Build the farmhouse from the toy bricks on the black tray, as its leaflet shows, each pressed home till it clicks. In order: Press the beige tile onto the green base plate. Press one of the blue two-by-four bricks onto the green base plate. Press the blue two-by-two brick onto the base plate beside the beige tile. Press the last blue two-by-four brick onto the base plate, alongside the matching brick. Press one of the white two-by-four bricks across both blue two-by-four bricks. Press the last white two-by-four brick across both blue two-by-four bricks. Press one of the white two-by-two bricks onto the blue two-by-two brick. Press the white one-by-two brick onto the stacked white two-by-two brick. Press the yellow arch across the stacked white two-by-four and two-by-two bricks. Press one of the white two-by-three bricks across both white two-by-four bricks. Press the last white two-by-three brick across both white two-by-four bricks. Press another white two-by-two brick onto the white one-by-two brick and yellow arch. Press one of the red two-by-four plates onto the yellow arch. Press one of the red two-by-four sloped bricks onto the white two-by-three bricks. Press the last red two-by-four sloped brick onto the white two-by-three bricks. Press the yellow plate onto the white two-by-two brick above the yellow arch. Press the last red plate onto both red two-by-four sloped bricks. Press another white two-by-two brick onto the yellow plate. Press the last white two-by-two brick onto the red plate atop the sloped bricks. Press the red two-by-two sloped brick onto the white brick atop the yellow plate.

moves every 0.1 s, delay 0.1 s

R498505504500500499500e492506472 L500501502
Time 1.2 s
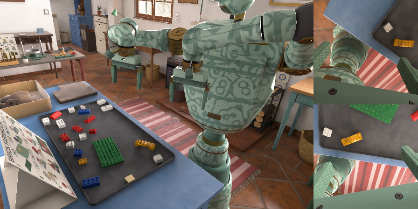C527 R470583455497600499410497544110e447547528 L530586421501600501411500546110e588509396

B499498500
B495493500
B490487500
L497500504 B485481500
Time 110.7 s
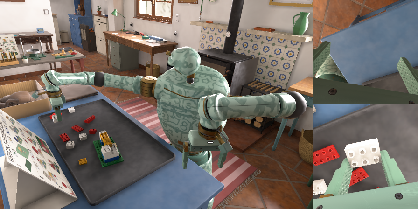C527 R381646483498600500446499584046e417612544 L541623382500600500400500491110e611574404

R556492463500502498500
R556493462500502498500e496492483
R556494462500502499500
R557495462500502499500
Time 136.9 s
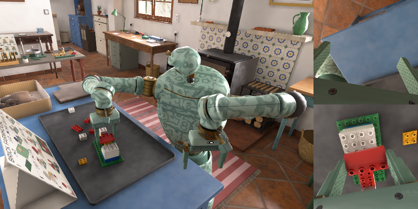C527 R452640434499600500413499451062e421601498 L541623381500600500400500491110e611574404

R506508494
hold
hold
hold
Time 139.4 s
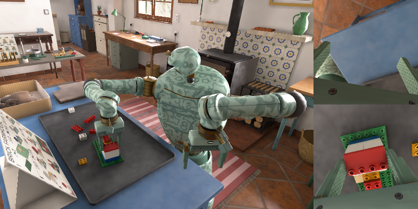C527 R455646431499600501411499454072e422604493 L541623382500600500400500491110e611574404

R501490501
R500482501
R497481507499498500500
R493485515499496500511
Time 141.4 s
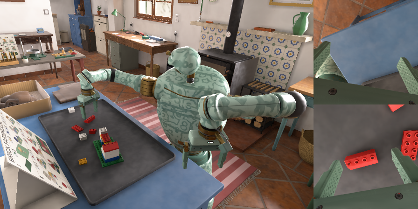C527 R410652507500600499457500410081e431616575 L541623382500600500400500491110e611574404

R496510508
R499504503
hold
hold
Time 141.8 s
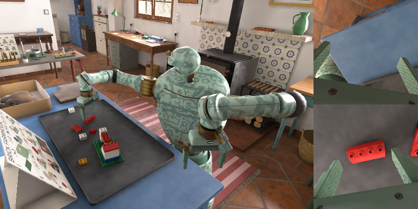C527 R407656512500600500460500408081e434619577 L541623382500600500400500491110e611574404

R500505500
R500509499500499500500
R500513499
R500514500
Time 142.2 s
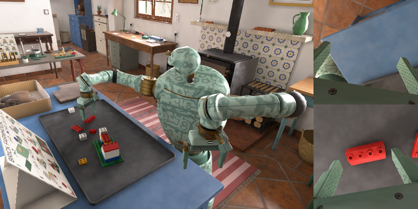C527 R407658511500600500461500408081e434619577 L541623382500600500400500491110e611574404

R500511500
R500507500500500501460
R501503500500500501460
R501502501499500500460
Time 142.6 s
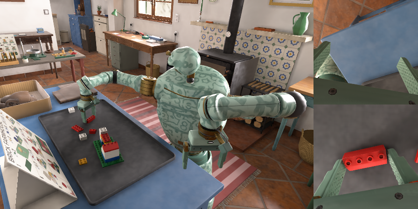C527 R407662511500600500461500408062e434620578 L541623382500600500400500491110e611574404

R500502501500500500490
R500501501500500500490
R500499500500500500490
R501496499500501500500
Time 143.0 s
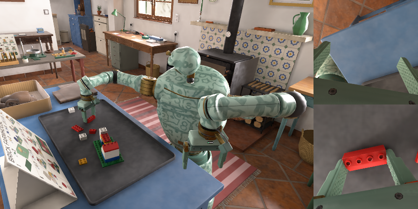C527 R407662511500600500461500408062e434620578 L541623381500600500400500491110e611574404

R503491494500502500500
R507486487500504500500
R514481475500507500500
R521478464500510500500
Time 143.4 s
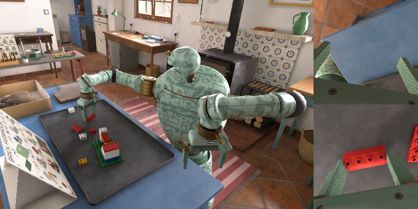C527 R409657508500600500456500410062e433618576 L541623382500600500400500491110e611574404

R525475455500512499500
R527474451499513499500
R527475450499513499500
R528476450499512500500e475489445
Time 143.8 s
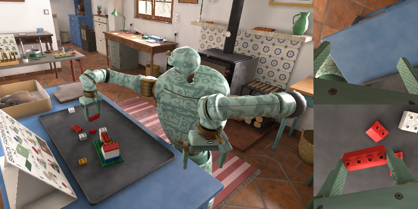C527 R421645489500600500441500419062e423612561 L541623381500600500400500491110e611574404

R528479450499512500500e481484443
R528482450500513500500e487479442
R528487450500513499500
R527492450499513499500
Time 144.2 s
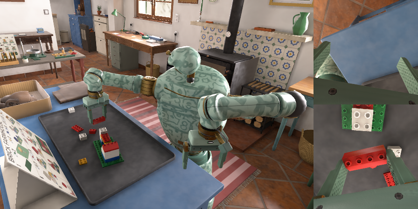C527 R434636468499600501427500431062e415606537 L541623382500600500400500491110e611574404

R527498450498513500500
R527502451499512500500
R524505457499511500500
R519507466499510500500
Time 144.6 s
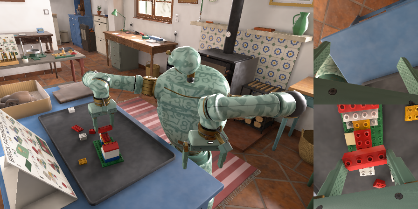C527 R446635447500600501416500445062e417600513 L541623381500600500400500491110e611574404

R512509477499508499500
R507509486499505499500
R502507494
R500503499
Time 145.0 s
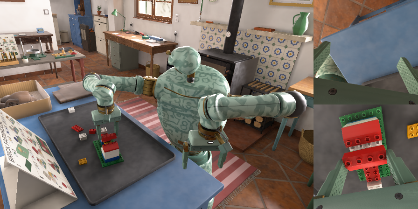C527 R452638438500600501411501454062e420600502 L541623381500600500400500491110e611574404

hold
hold
R500503501
R500506501
R500508501500500501500
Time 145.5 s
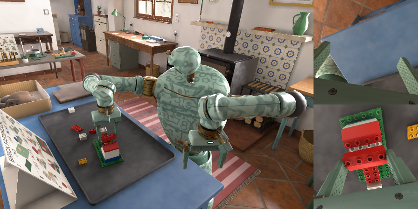C527 R451639438500600500411500454062e419600501 L541623381500600500400500491110e611574404

R500509501
R500510500
R500509500
R501508500
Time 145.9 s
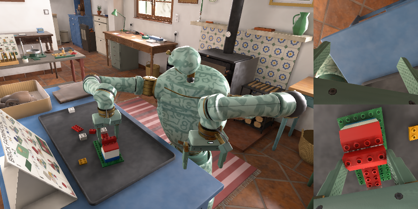C527 R451642438499600500411500454062e419602501 L541623381500600500400500491110e611574404

R501506500
R501505500
R500505501
R500507501
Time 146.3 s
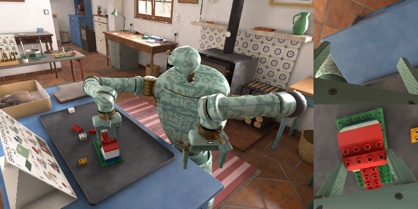C527 R452645438499600500411500454062e419604501 L541623381500600500400500491110e611574404

R500510501
R500513501
R500514501
R500513501
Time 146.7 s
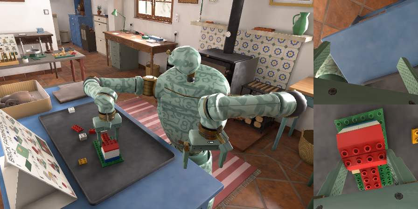C527 R452646438499600500411499454062e419605502 L542623382500600500400500491110e611574404

R500512501
R500507501
R500503501
R500501501
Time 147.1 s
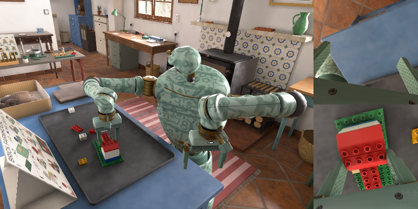C527 R452646438499600500411499454062e419605501 L541624382500600500400500491110e611574404

hold
hold
hold
R500501501501500500510
R500501501500500500508
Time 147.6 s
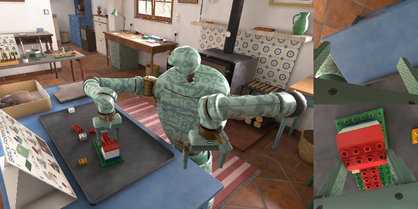C527 R452646438499600500411499454062e419605501 L541623381500600500400500491110e611574404

hold
hold
R501499500
R501491500
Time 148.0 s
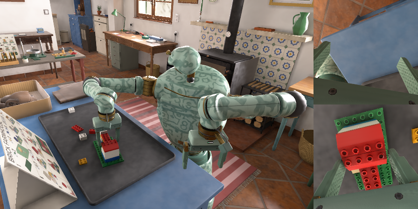C527 R451646438499600500411499454070e419604502 L541623382500600500400500491110e611574404

R500483500
R498480500
R496482499500500499479
R491485497
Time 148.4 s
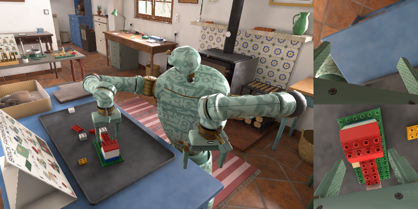C527 R451639438499600500411500454068e419601501 L541623382500600500400500491110e611574404

R487488495
R484491494
R483494494
R482497494
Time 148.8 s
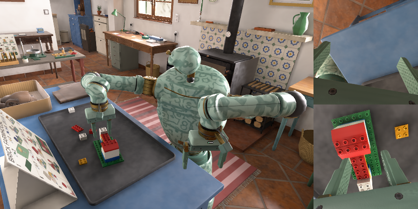C527 R444633435500600501411501454049e420598501 L541623381500600500400500491110e611574404

R482499493
R482504493
R483508493500499501500
R482513494
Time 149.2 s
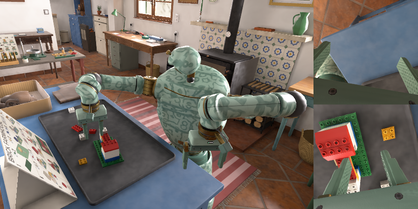C527 R437634432500600501411501454049e420598500 L541623381500600500400500491110e611574404

R482517494e499512495
R482522493e499517495
R483527493
R485530494
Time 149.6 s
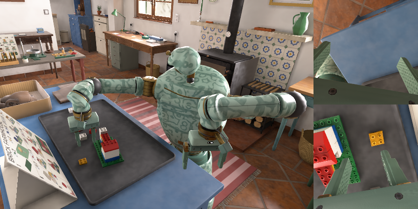C527 R430642428500600501412500453049e420605498 L541623381500600500400500491110e611574404

R488531496
R492529497
R495524499
R498514500
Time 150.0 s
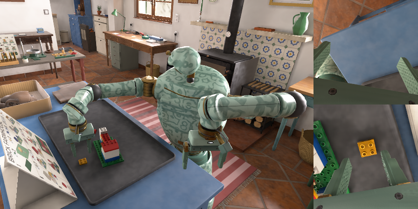C527 R425654426500600501412500453049e420613497 L541623381500600500400500491110e611574404

hold
R500501500
hold
hold
R501505499
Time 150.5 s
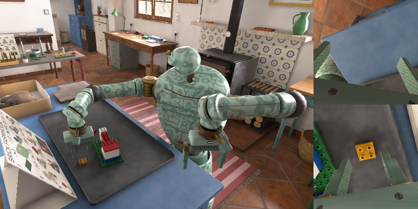C527 R425656426500600500412500453049e420615497 L541623381500600500400500491110e611574404

R501509498
R500513499
R500515500
R500512501499500500500
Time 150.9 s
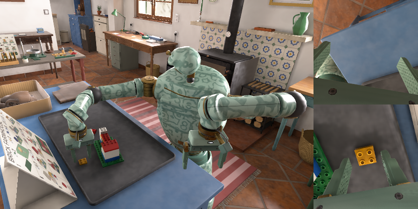C527 R425661425500600500412500453049e420617497 L541623381500600500400500491110e611574404

R501508501
R500505501
R500503500
hold
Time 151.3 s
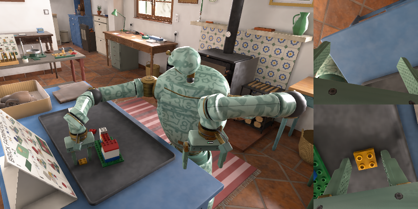C527 R425663425500600500412500453049e420619497 L541623381500600500400500491110e611574404

hold
R501501501500500500460
R501501501500500500460
R500501501500500500469
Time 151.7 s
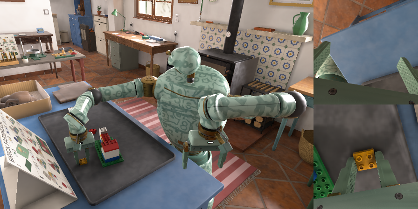C527 R425663425500600500412500453030e420619497 L541623381500600500400500491110e611574404

hold
R500500500
R501499500
R501494501
R502481504
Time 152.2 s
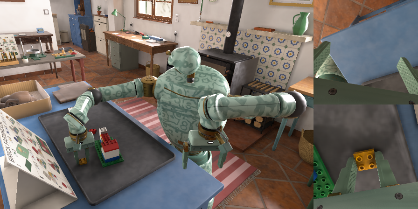C527 R425663425500600500412500453031e420619497 L541623381500600500400500491110e611574404

R504468509
R509459516
R512457523
R515463528
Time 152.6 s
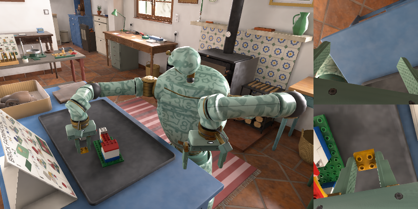C527 R427648430499600499412499453031e419612500 L541623381500600500400500491110e611574404

R516472531
R517481532
R517488532
R517494532501501499500
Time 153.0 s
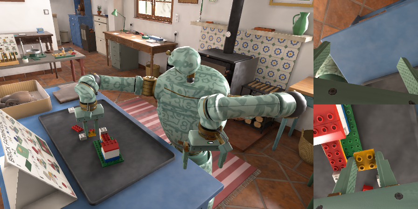C527 R433637443499600499412499453031e417603510 L541623381500600500400500491110e611574404

R516499531
R514504527
R512507522
R508508515
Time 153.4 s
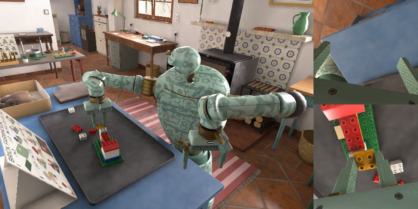C527 R439637456500600499411500454031e415602522 L541623382500600500400500491110e611574404

R505508509
R503506505
hold
hold
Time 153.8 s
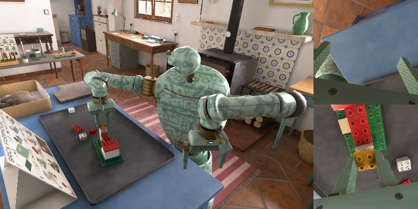C527 R441639459500600500411500454031e415603524 L541623381500600500400500491110e611574404

hold
R500504501501500499500
R500506502501501498500
R500506501
R500505500
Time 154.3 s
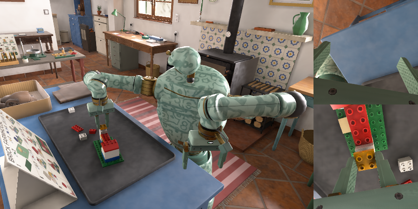C527 R441640459502600501411502455031e415604525 L541623382500600500400500491110e611574404

R500505500
R500505501
R500507501
R501509501
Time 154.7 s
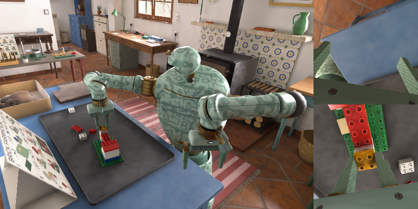C527 R440642459502600501411502454031e415605525 L541623381500600500400500491110e611574404

R500511501
R500513501
hold
hold
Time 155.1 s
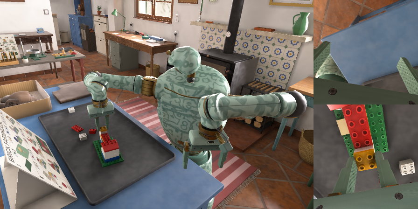C527 R440643459502600500411502454031e415606525 L542623382500600500400500491110e611574404

R500507501
R500503501
R501502501
hold
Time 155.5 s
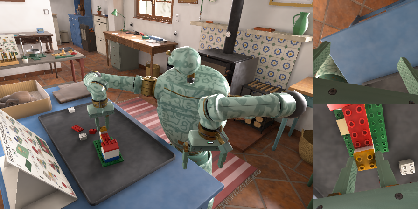C527 R440643459502600501411502454031e415605525 L541624381500600500400500491110e611574404

hold
hold
R500502501501500500510
R500502501501500500508
hold
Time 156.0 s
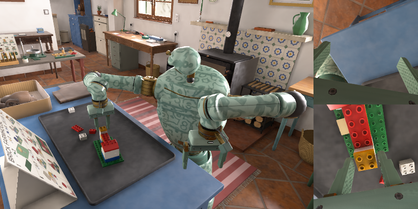C527 R440643459502600501411502454040e415605525 L541623381500600500400500491110e611574404

hold
R501499500
R501494500
R499489501
R495487505500498500500
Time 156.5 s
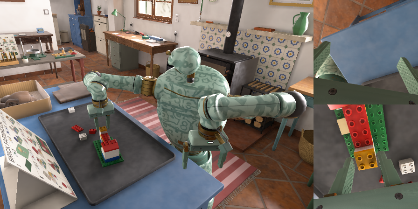C527 R441641459502600501411502454039e415604525 L541623381500600500400500491110e611574404

R488488510500495500511
R476493519500492500500
R464499527499489501500
R456508533499487501500
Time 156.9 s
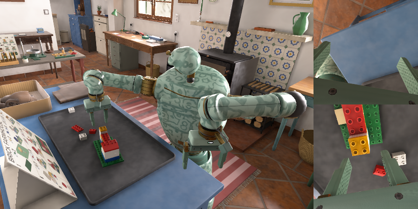C527 R435637463502600501414502448050e415604530 L541623381500600500400500491110e611574404

R453516536500486501500
R451522537500486501500
R452525536500487501500
R458528532500488502500
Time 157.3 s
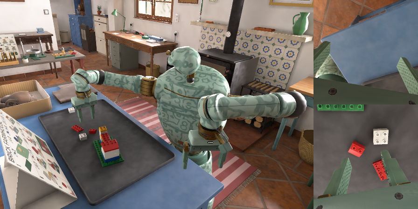C527 R414642477502600500427501432050e417610546 L541623381500600500400500491110e611574404

R466528526500489502500
R477526518500492501500
R486523511500495501500
R493514505
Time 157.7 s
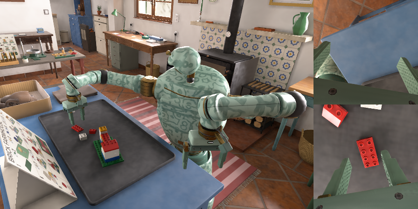C527 R399653487501600500438500421050e420612556 L541623382500600500400500491110e611574404

R498506502
hold
R501501500
hold
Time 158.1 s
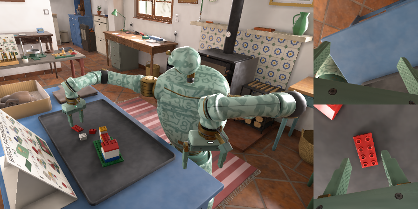C527 R397656488500600500440500420050e421612557 L541623382500600500400500491110e611574404

hold
hold
R501501500
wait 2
R500501500
hold
R500503500
R500507499
R500512499
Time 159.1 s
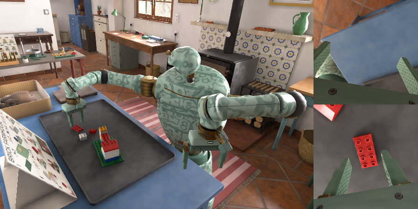C527 R397656488500600500440500420050e421612557 L541623382500600500400500491110e611574404

R500515500
R501514501
R500510501
R500507500
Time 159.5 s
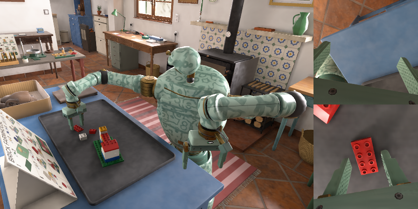C527 R397662488500600500440500420050e421613557 L541623382500600500400500491110e611574404

hold
R501502500500500500460
R501501501500500500460
R500501500500500500469
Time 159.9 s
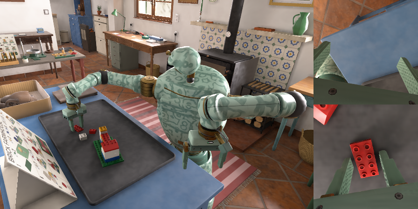C527 R397663488500600500440500420031e421613557 L541623382500600500400500491110e611574404

hold
R500500500
R501498501
R503489498499498500500
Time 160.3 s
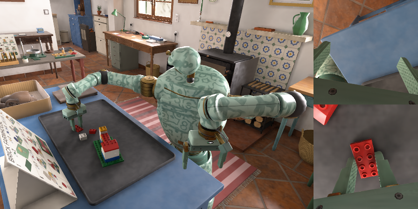C527 R397663488500600500440500420031e420613556 L541623381500600500400500491110e611574404

R507474493500495500500
R516465484500489500500
R527464473500483500500
R535467465500478500500
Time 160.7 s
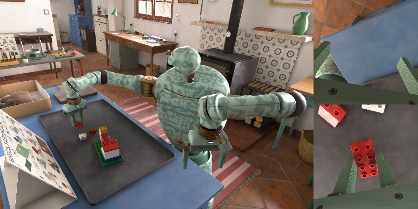C527 R401653484500600499446499416031e419612554 L541623382500600500400500491110e611574404

R539470459501476500500
R542474457500476500500e489487453
R542479456500476499500e493482453
R542485457500477499500e496484451
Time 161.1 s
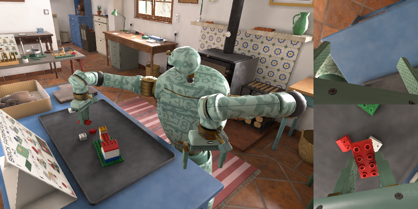C527 R418640468500600500477500403031e415609537 L541623381500600500400500491110e611574404

R542491457500477500500
R542497457499476500500
R542500456499476499500e506490451
R539505461499478499500
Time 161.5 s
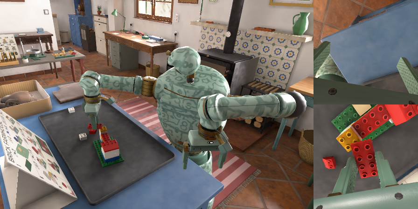C527 R436635451500600501513501401031e415604516 L541624381500600500400500491110e611574404

R533508467499480500500
R524510475499484500500
R515510483499489499500
R508508491499494499500
